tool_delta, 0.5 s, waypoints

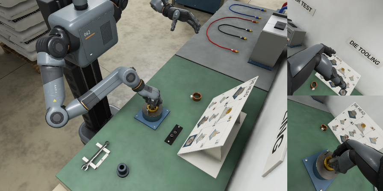R 21 815 656, 0 100 -1, 99 -1 -13, 16, tips 16 33 122, 25 64 124, 6 66 125, -13 40 59. L 180 513 857, 7 27 -96, -100 3 -6, 96, tips 17 13 122, 29 -106 123, 6 -107 125, -18 -107 121. Base. Camera 918, -2 76 65, 100 3 0

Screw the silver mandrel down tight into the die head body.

R501504499499500608488t500500500i500500501m500500501r500500500 L500499499500500500500 B500500500
